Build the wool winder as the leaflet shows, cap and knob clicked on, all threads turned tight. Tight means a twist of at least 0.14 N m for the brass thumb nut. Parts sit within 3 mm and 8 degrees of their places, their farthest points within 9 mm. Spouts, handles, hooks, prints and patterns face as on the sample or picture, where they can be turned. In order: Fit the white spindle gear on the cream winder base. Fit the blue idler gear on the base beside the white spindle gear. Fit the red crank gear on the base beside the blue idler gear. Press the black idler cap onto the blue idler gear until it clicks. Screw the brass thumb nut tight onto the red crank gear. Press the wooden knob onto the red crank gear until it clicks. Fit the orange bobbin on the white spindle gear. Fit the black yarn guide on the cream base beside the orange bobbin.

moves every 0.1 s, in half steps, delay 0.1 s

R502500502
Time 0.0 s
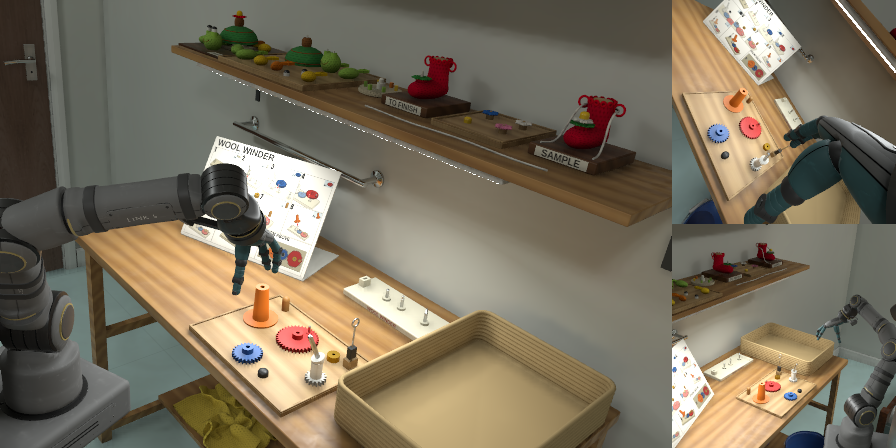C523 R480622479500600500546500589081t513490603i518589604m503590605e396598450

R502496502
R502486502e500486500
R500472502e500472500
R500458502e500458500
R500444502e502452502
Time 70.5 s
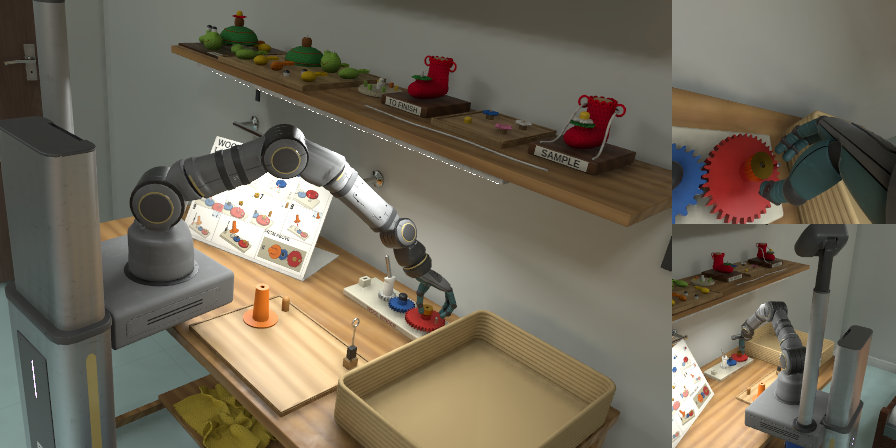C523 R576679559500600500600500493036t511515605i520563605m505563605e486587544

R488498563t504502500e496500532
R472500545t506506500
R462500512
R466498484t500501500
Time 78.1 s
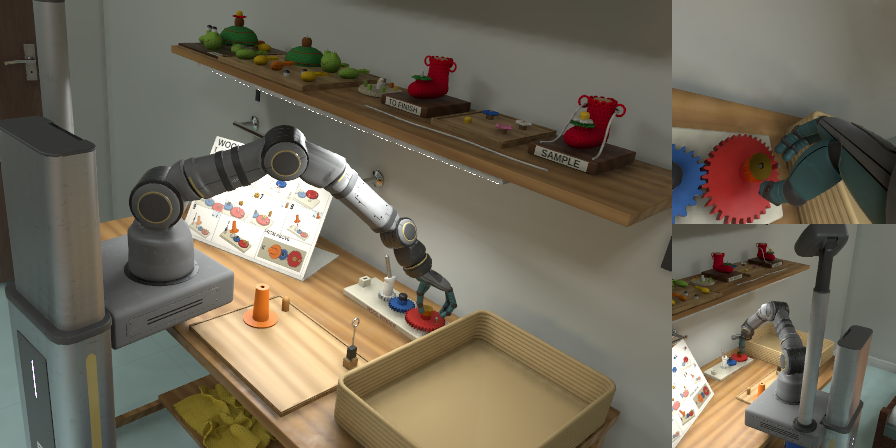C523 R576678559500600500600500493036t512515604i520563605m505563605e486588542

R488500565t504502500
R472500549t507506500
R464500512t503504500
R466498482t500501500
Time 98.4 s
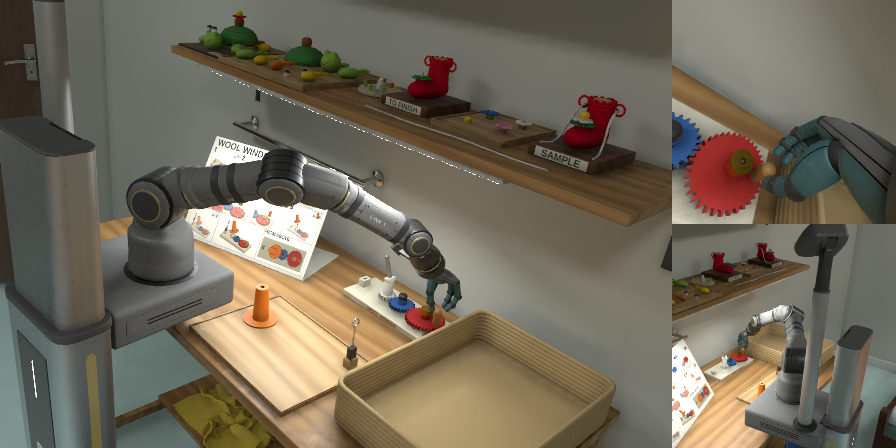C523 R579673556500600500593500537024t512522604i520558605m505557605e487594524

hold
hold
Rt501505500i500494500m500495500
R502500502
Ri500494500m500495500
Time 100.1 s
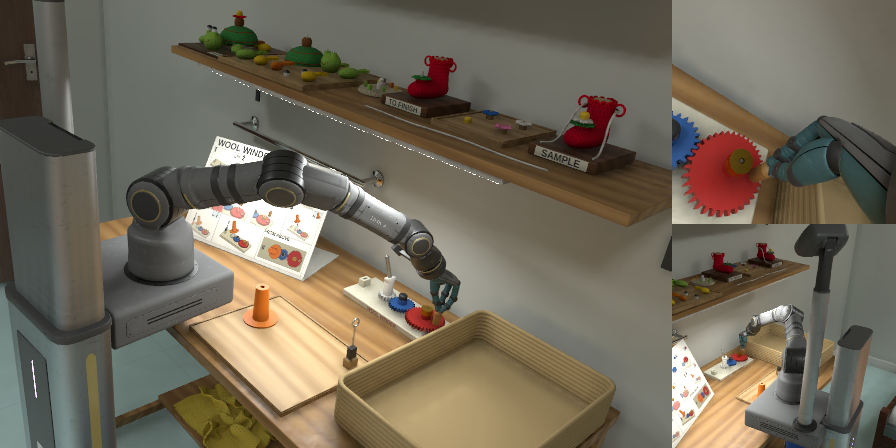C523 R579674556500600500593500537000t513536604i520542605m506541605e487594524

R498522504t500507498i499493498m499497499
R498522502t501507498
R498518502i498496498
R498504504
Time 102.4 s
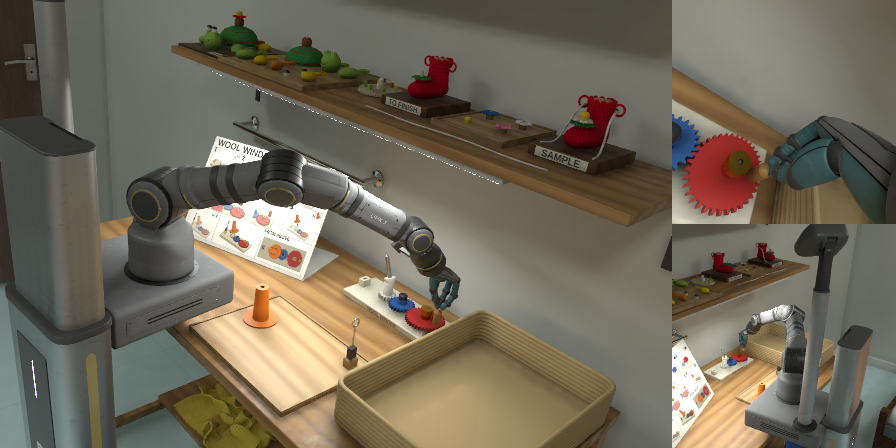C523 R578672556500600500593500538000t513533604i520545606m505545605e486593523

R404466493521474490500i499516499m500516499
R382472492527468489500t500492499i499509499
R370474492529464491500
R366474494529462493500
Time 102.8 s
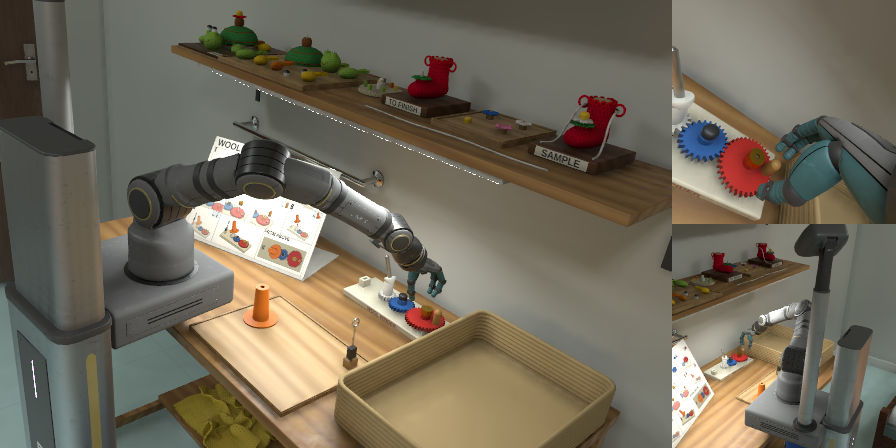C523 R565666555505599511587491549043t513512605i520567606m505567605e477586508

R364474494529460497500m500501500
R364476494526458503500
R364480494521458509500
R366484494516458514500
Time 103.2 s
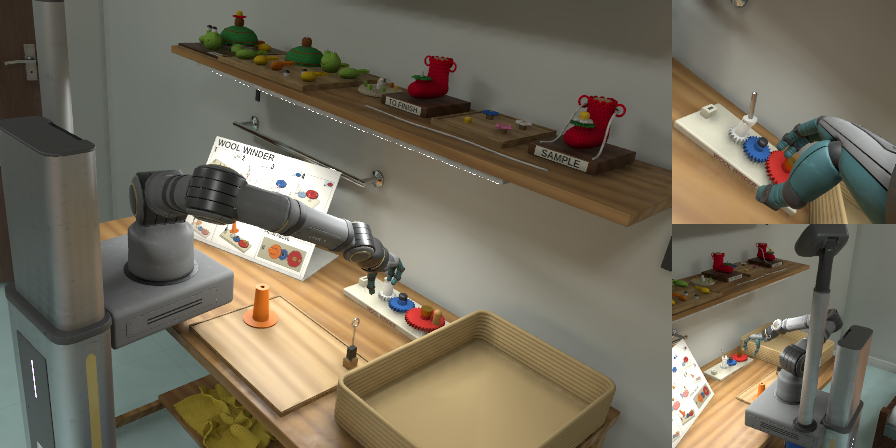C523 R541662554503596528574479564046t513510604i520569605m505569605e460592487

R366490496510458519500
R366494496505458525500e441522471
R367498498499458528500
R369502498494460530500
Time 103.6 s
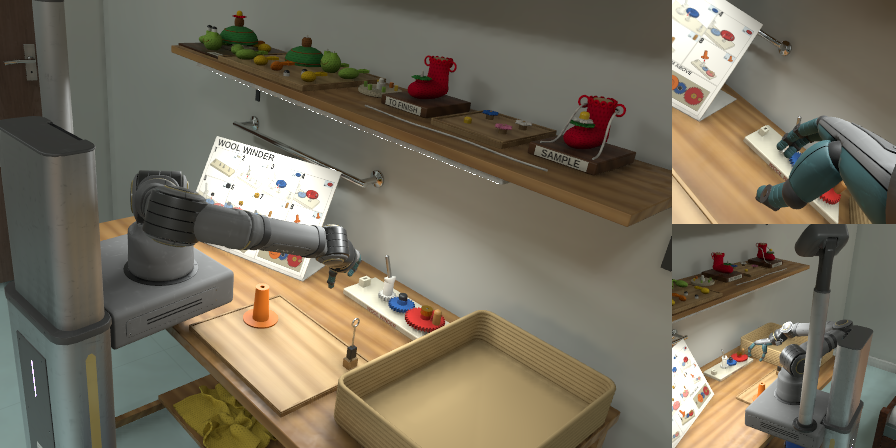C523 R517660554487593533558480579046t513510604i520569605m505569605e447598479

R373506499490462531500
R379510500486464531500
R399516500487470527500
R427524503490480517500
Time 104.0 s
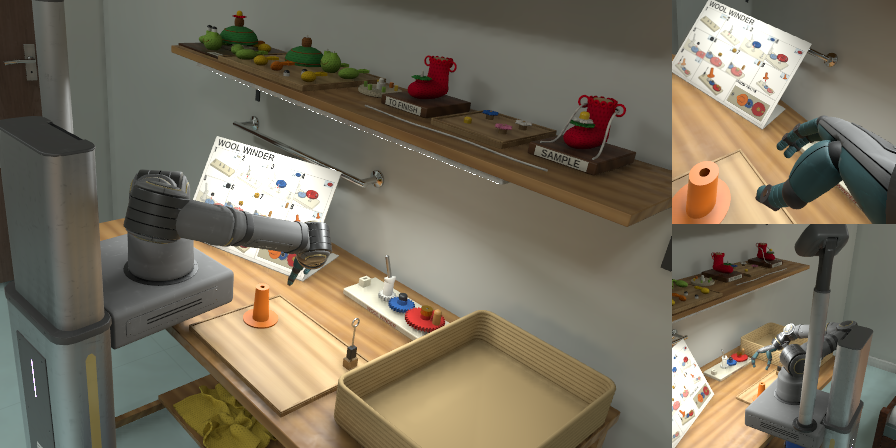C523 R495660553465591523541493591046t513510604i520569605m505569605e441595478

R457524505495490509500
hold
hold
R500502502
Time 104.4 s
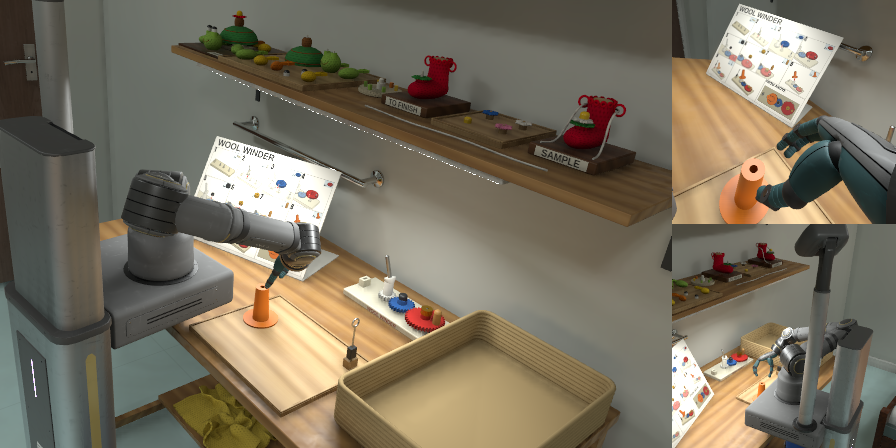C523 R484664553456588516534499594046t513510604i520569605m505569605e440594478

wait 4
R502500502
hold
hold
R495518505
R487534508498500500500
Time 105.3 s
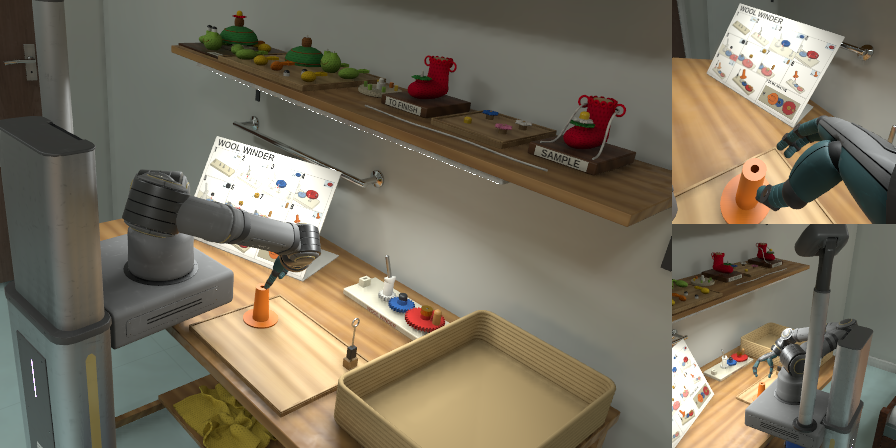C523 R484664554456588516533500594046t513510604i520569605m505569605e441594478

R480548512
R478548512
R481542510
R485532508
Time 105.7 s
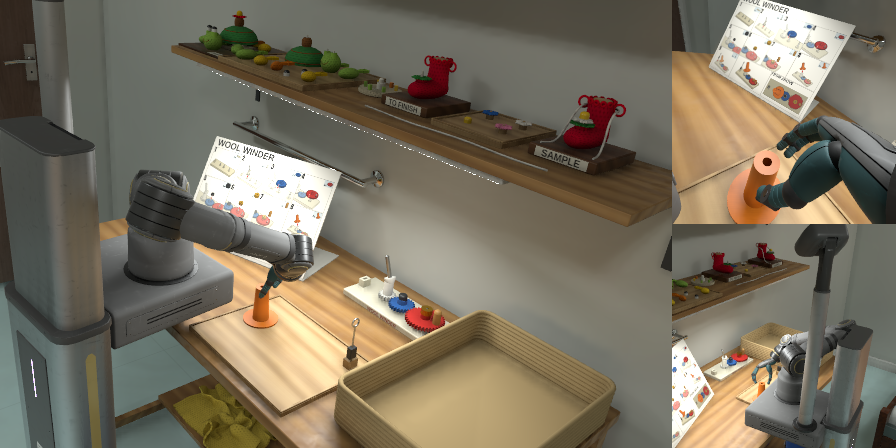C523 R481672555456588515533500594046t513510604i520569605m505569605e442595478

R491518505
hold
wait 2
R500500500t500506500i500495500m500494500
Rt500512500i500489500m500489500
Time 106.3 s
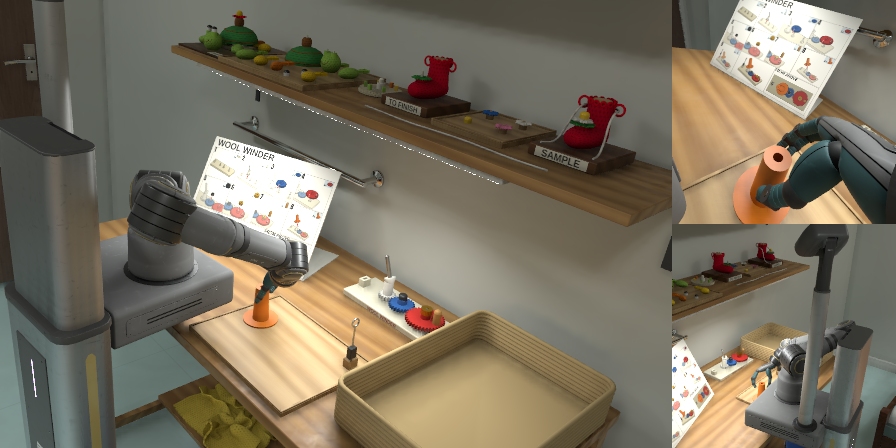C523 R479675556456588515533500594046t513510604i520569605m505569605e443596478

Rt500512500i500488500m500488500
R500500500t500502500i500499500m500499500
Rt500505499i500498499m500498499
Rt501511497i499496498m500496498
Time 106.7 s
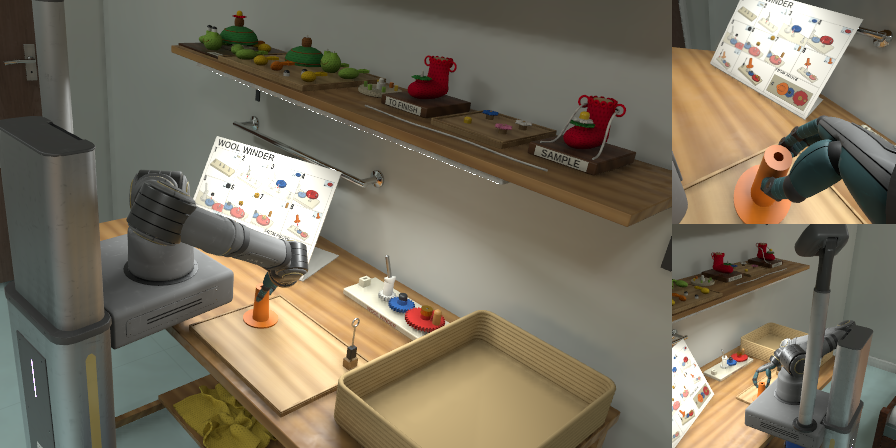C523 R479675556456588515533500594028t513519605i520559606m505559606e443596478

Rt501512497i499494499m500494498
Rt501512497i499494499m500493498
Ri500493499
hold
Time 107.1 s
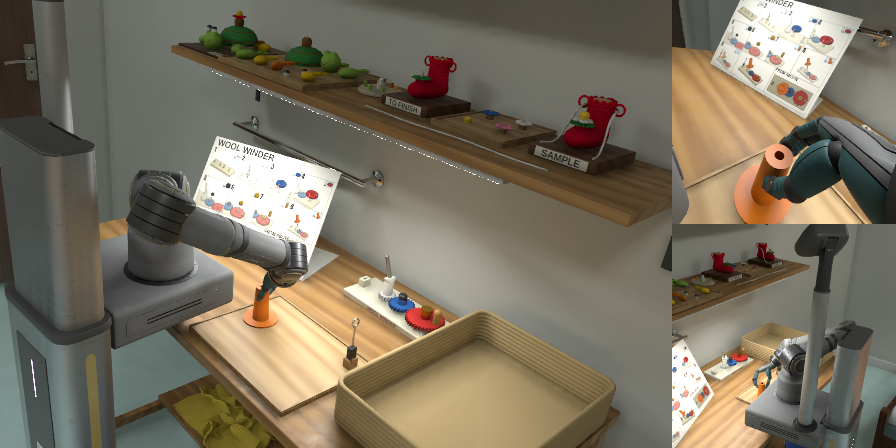C523 R479675556456588515533500594025t513521604i520559605m506559605e443596478

hold
R502498502
R502482502e492498499
R506466503500502500500
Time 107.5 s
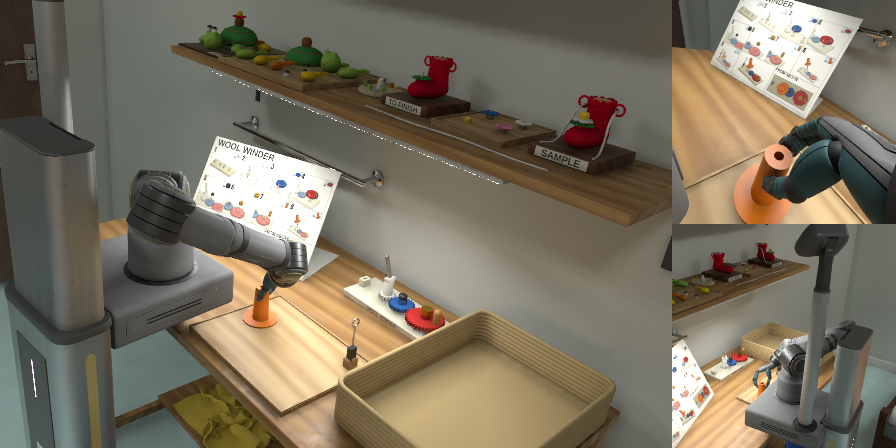C523 R479675556456588515533500594025t513521604i520558605m506558605e443596478

R523454513503508492500
R544452523506516483500
R564456536509524475500t501510498i499495499m499495499
R575460543510528471500t501508498i499496499m499496499
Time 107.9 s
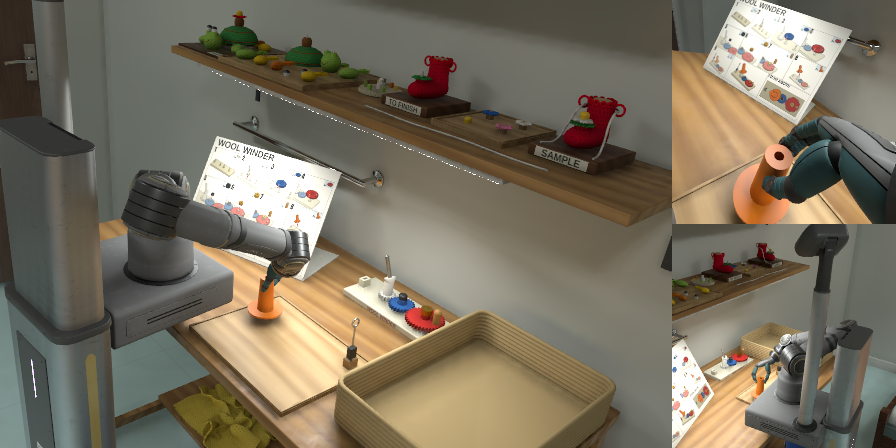C523 R483669557460590518537498593025t513521604i520558605m506558605e440594478

R583462546508530469500t501510498i499495499
R583462548506532466500t501511497i499494498m500495498
R583462548506534466500t501512497
R583464548504534468500t501513497i499493498m500494498
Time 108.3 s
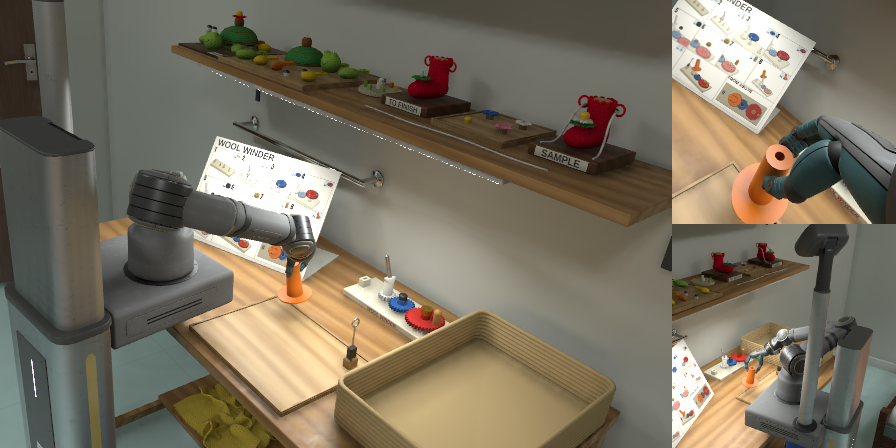C523 R497662565481594527551486585025t513521604i520559605m505558605e442591480

R583462550504534470500i499493499
R583462550501536472500
R580458552499538474500
R580458552499540476500
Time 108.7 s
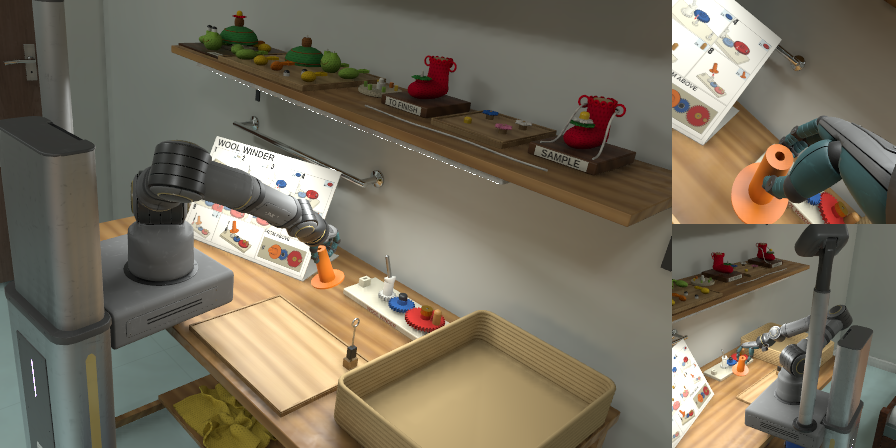C523 R512656573504595530564474573024t513522604i520559605m505558605e449579489

R578454552498542480500
R579454550498544484500
R575452549497546488500
R573454549499546492500
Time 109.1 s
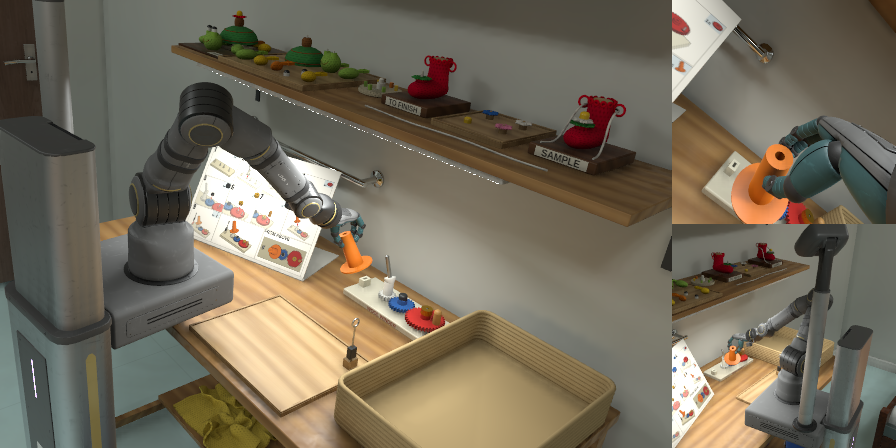C523 R526649581521594526576467556024t513522604i520559605m505558605e454562512

R567458546500548498500
R559466541503546504500
R550476536505546509500
R543488531508544513500
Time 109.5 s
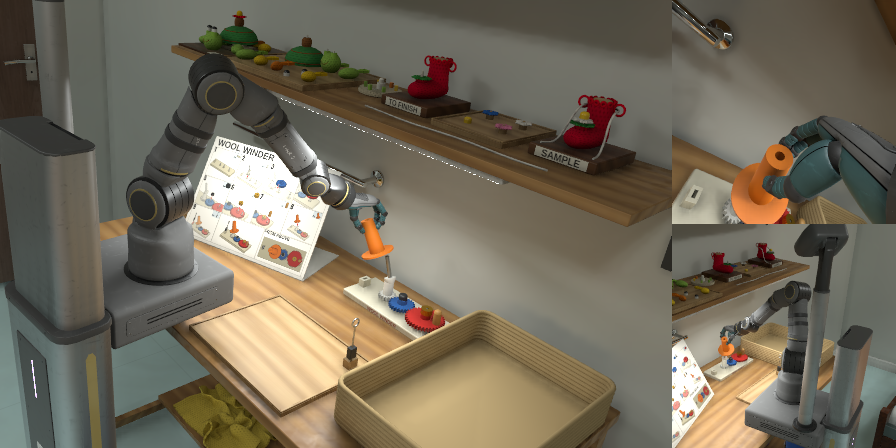C523 R537642589529594519588466534024t513522604i520559605m505558605e453556536

R535498528510540513500
R527506523512536516500
R520512515511526511500t501510498m500496499
R513516508507518509500t501508499i499494499
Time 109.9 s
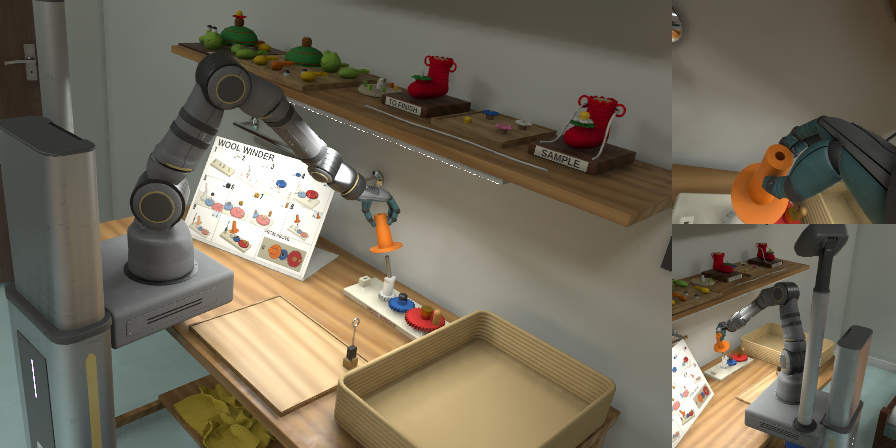C523 R544641594525595518596473509024t513522604i520559605m505558605e455557546

R508512501
Rt501509498m501497500
R502500500500502500500
hold
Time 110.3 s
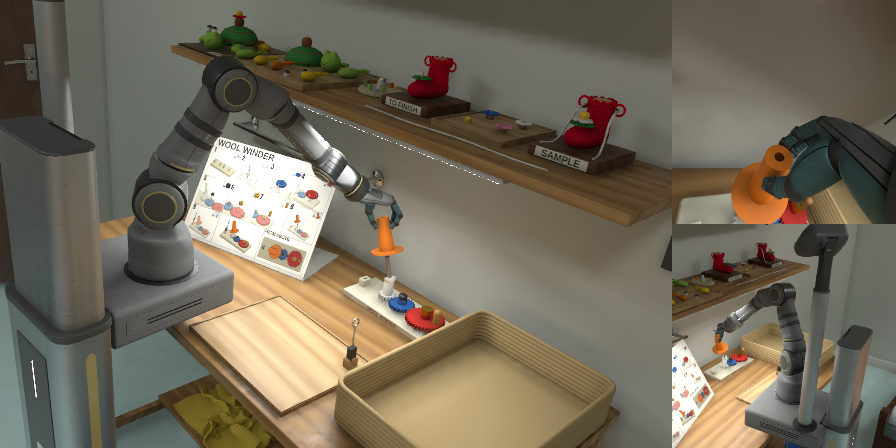C523 R545644595523595519597476501025t513521605i520558605m505557605e458558548

hold
hold
hold
R498500500494502499500
R496500500486504498500
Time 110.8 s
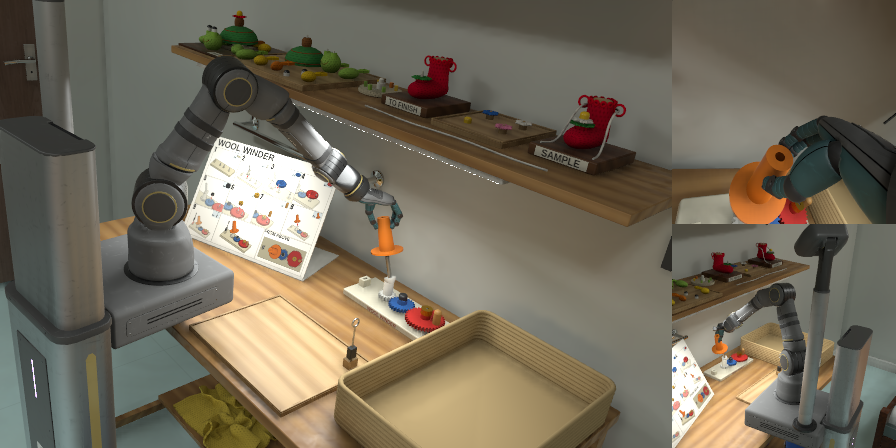C523 R546644595523595519597476501025t513521604i520558606m506558606e458558548

R496502500484504498500
R496504500486504498500
R500506496490502499500
R502508496
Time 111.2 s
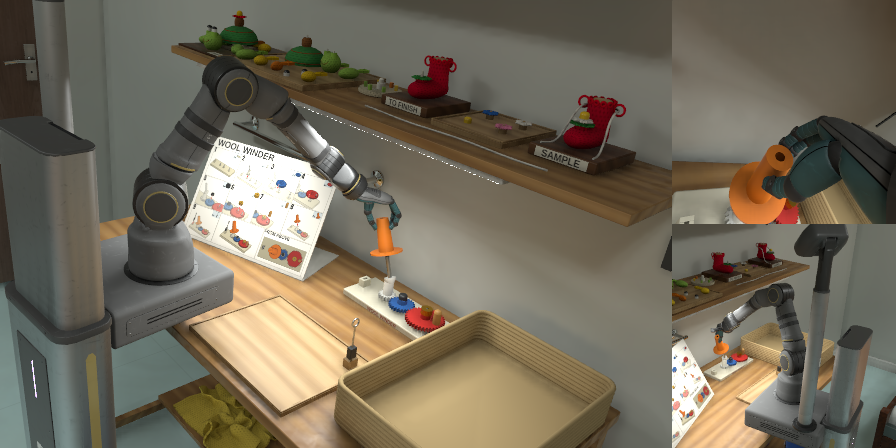C523 R545644595525596510597475500025t513521604i520558606m506558606e457559549

R504510497
R504512497
R504512497
R504514497
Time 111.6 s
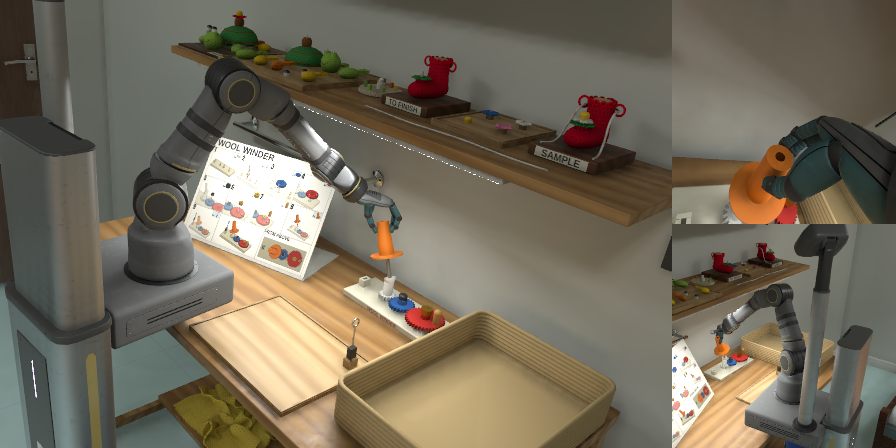C523 R545646594525596508597475501025t513521604i520558606m506558606e459559550

R502514496
R503514494t502509498m499496498
Rt502511497i499493498m499495498
R502508496500500500500t502512497
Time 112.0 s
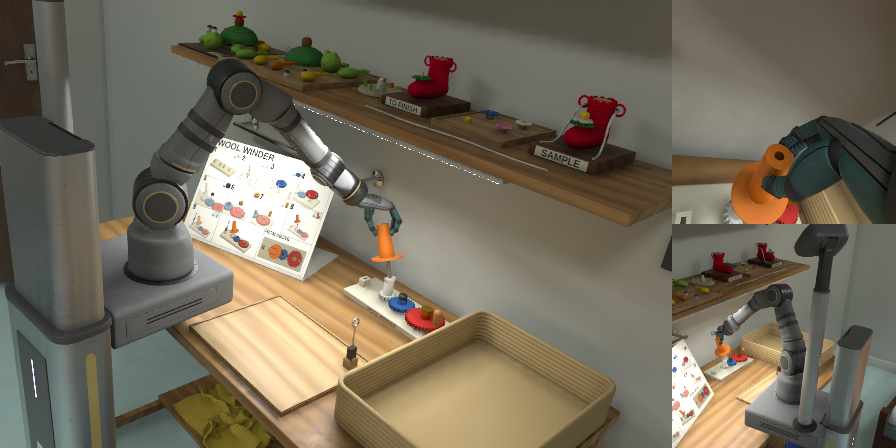C523 R546648593525596509597475501024t513521604i520558606m505557605e460560550

Rt501513497
hold
Ri499492498
R502506498t501514496m500494498
R505516495502500500500t501515496i498491498
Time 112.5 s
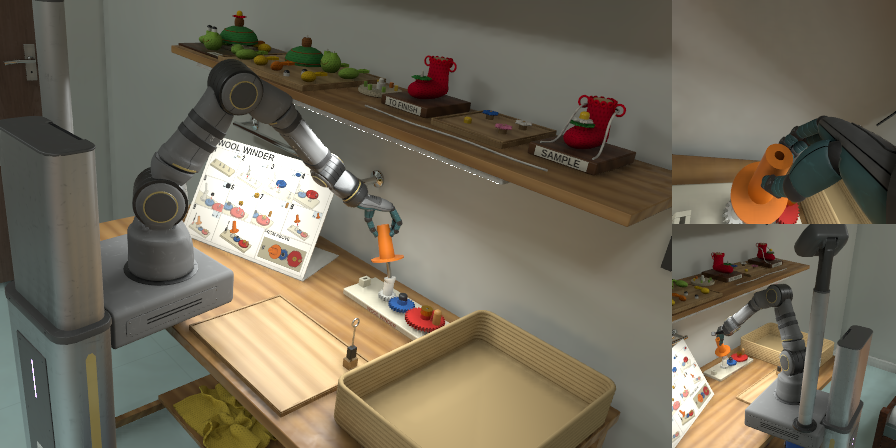C523 R546648593525596509597474501024t514521604i520558605m505557605e460560550

R509530491
R512540487504500502500t500515496
R512546485
R512544485504498502500
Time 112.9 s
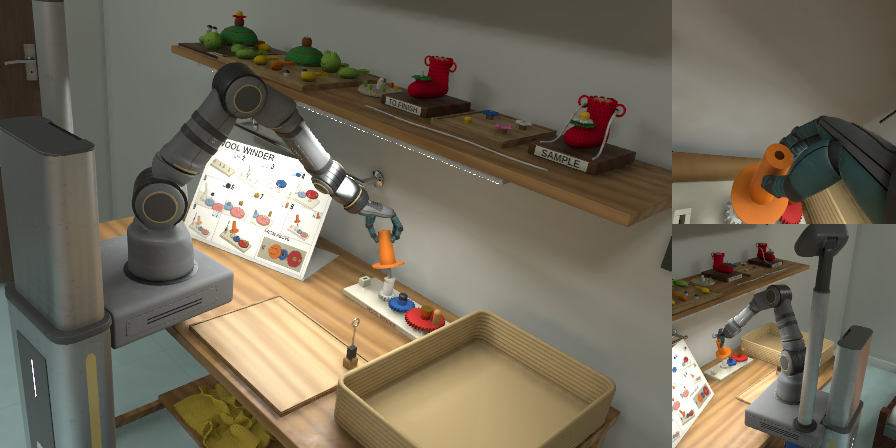C523 R547652592525596510597475500024t514521604i520558605m505557605e462561550

R510542485
R509536489
R507528491
R505520495
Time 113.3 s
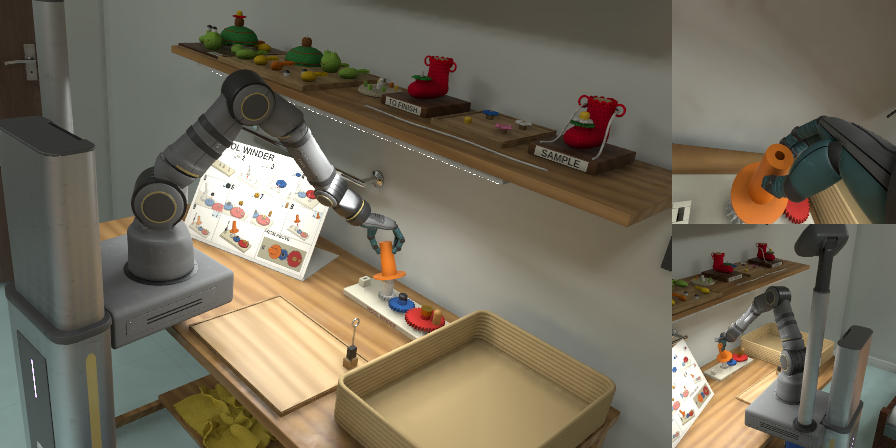C523 R549658590525596512597475501024t513522604i519558605m505557605e466564549

hold
R502508498
R502506498
hold
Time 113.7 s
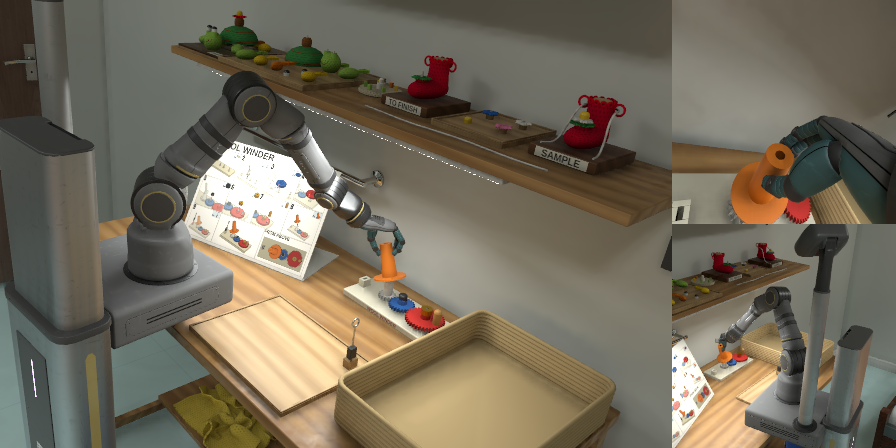C523 R549659590525596512597475501024t514522604i519559605m505557605e467565549

hold
R502500500500500500500
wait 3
R500500500t499515496
hold
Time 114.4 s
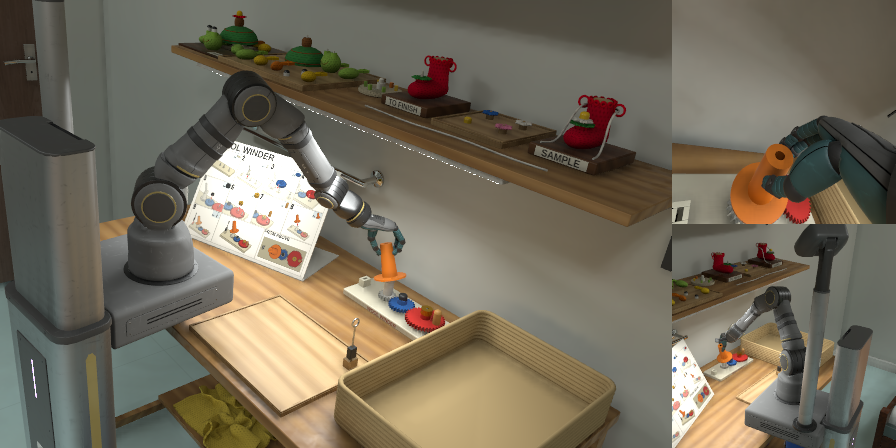C523 R549658590525596512597475501024t513522604i519559605m505557605e467565549

hold
R502500500
R500500500
hold
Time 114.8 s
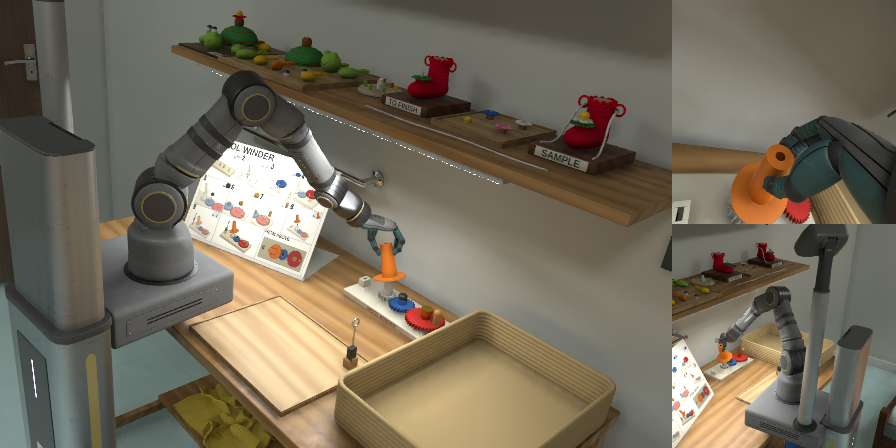C523 R549658590525596512597475501024t512522604i519558605m505558605e467565549

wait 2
R502500500
R502502500t501508498i500495499m500496499
R502506498t500501500i500499500m500499500
R502508498500502500500t500499500i500501500m500501500
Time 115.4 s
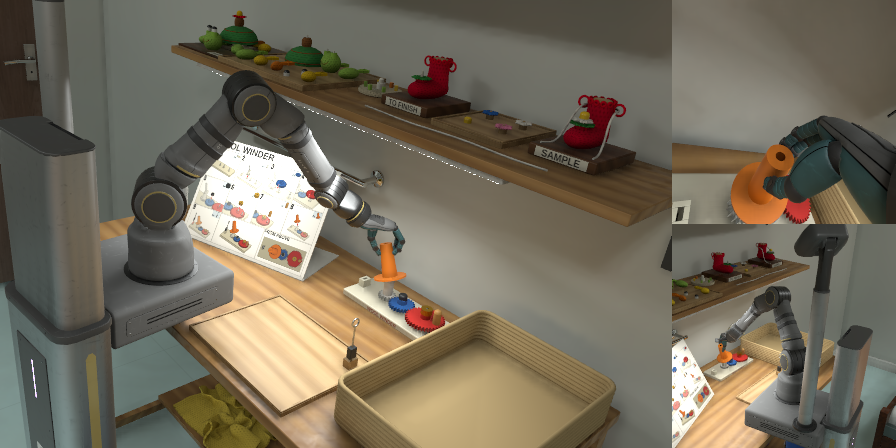C523 R549658590525596512597475501024t512521604i520559605m505558605e467565549

Rt500499500i499502500m500502500
Rt500498500i500502500m500503500
Rt500498500i500503500m500503500
R498492500t500492500i500507500m500507500
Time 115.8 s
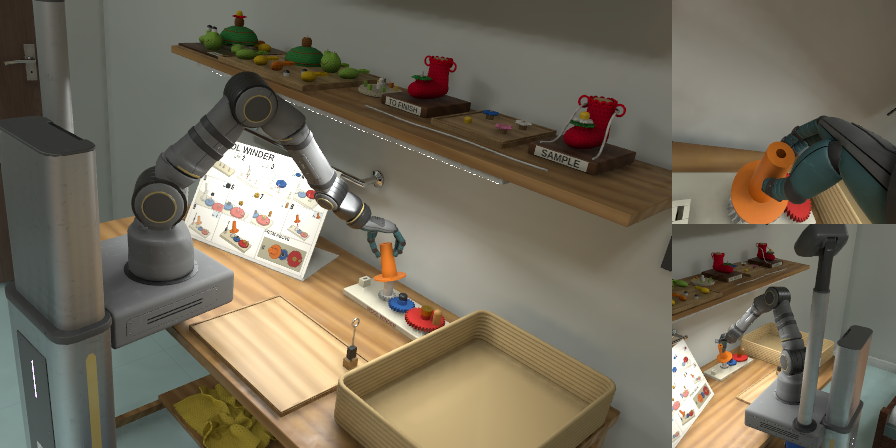C523 R549659589525596512597475500029t512519604i519561605m505560605e467565549

R494478497i500506500
R489460491498498500500t501495500
R482444480494496499500
R476444465486492498500
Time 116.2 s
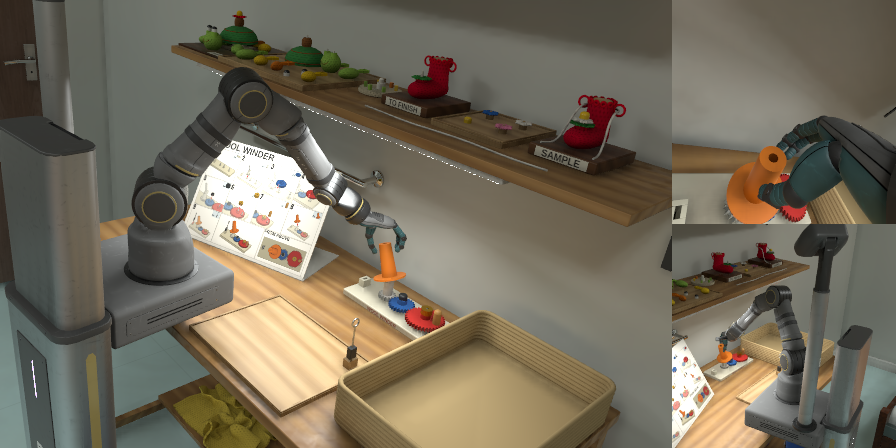C523 R548655589525596511597475501042t512512604i520567605m505566605e465563549

R472462444474486495500
R470486428466482494500
R470506418463478493500
R466516413463478493500
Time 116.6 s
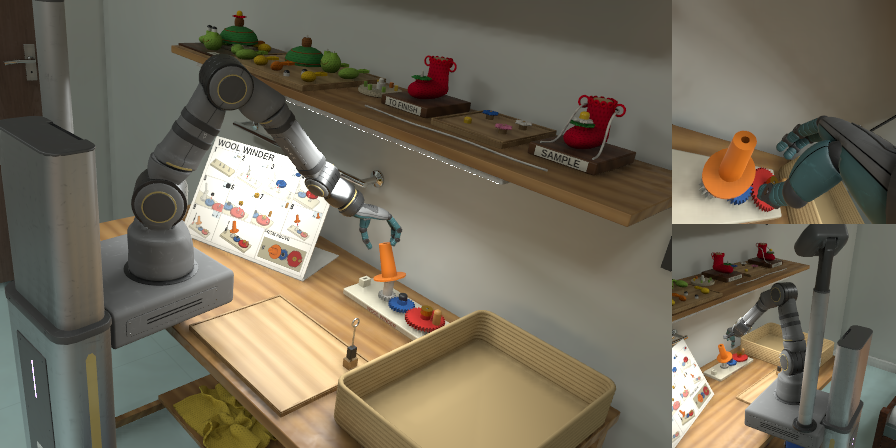C523 R543649578527596499595473513043t512512604i520567605m505567605e456557547

R465522409463478493500
R463526405464476494500
R462532399464474496500
R462536395466472500500
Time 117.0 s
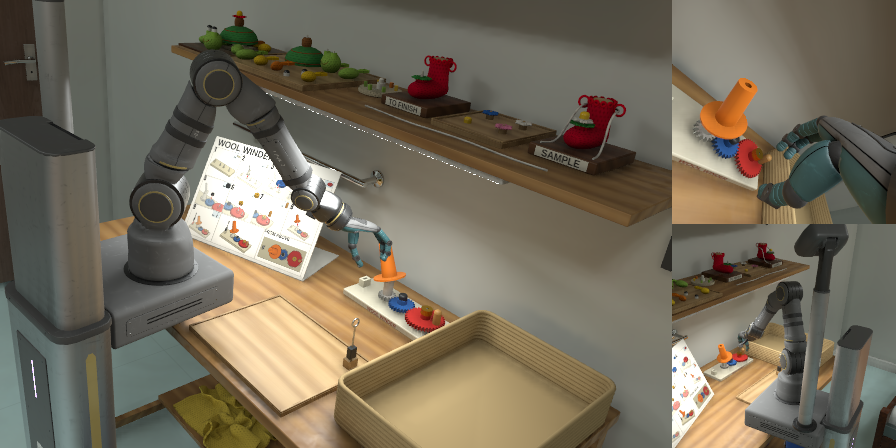C523 R537653562533593482591474532043t512512604i520567605m505567605e452555543

R461542393467472504500
R461544393471472507500
R461548393473472511500
R462550395472472513500e514510449
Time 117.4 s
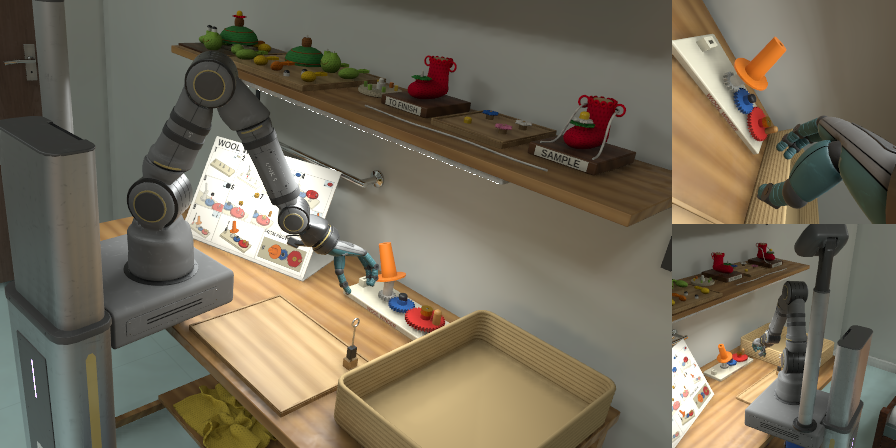C523 R530660543535589471585484551043t512512604i520567605m505567605e451555537

R466552401474472513500e520514448
R476550419480478512500e524518453
R491544444487486508500
R500534470
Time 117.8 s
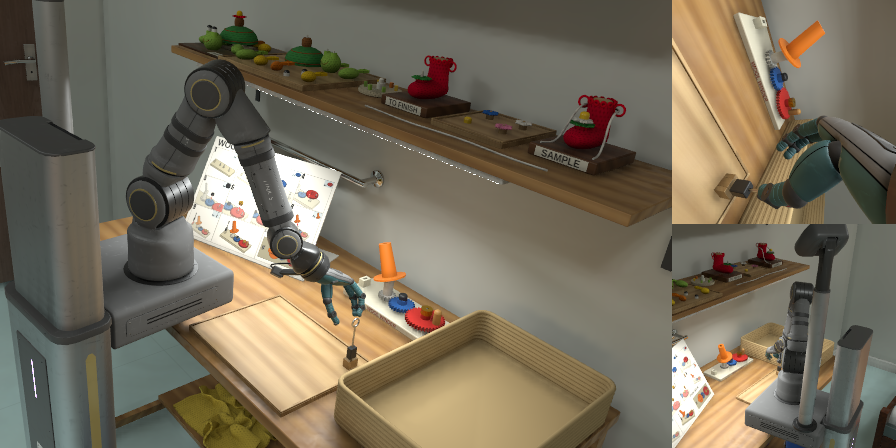C523 R524669526533587464577497564043t512512604i520567605m505567605e454557529

R504520486
R502508496
hold
hold
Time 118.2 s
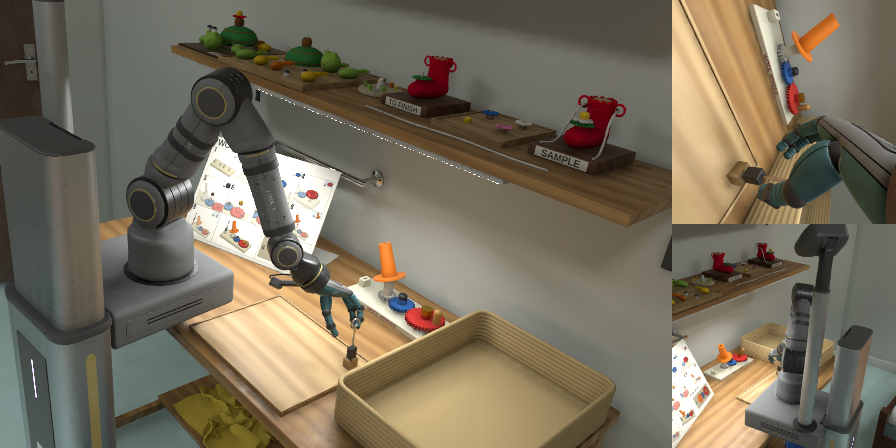C523 R524672523533587462576500566043t512512604i520567605m505567605e458559526

R511514495500498500500t500503500i500498500m500498500
R519530490t500505500i500495500m500495500
R522542485
R520542484i500499500m500499500
R516536486t500507499i500497499m500498499
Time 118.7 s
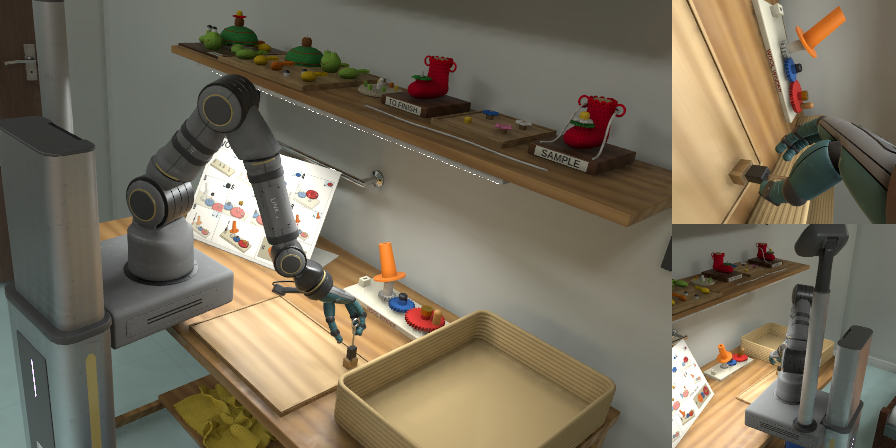C523 R526676522533587463575500566035t513516604i520563606m505563605e462562523

R514528488t500501500i500499500m500499500
R507518493t500504500i500497500m500497500
Rt500498500i501500500m500500501
Rt500498500
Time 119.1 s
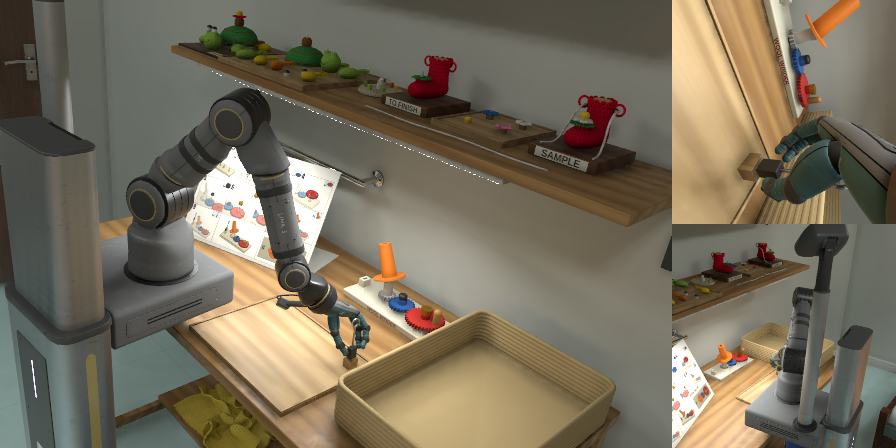C523 R529682520533587463575500566029t513519604i519561605m505561605e467567521

hold
hold
R502500500t500502500i500498500m500497499
Rt500508500i500492500m500491499
Rt500511500i500489500m500488500
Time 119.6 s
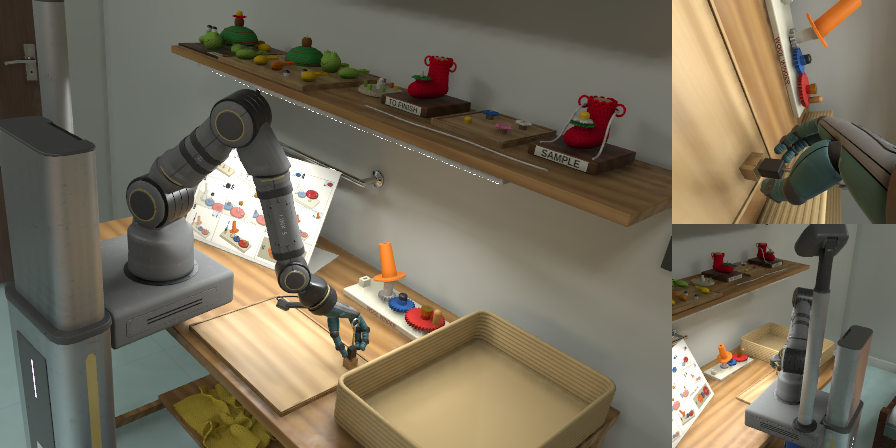C523 R529682519533587463575500566029t513519604i520560605m505560605e467567521

Rt500510500i500489500m500490500
Rt500503499i499499499m500500499
Rt501507498i499500499m500499498
Rt502513495i499498498m500497497
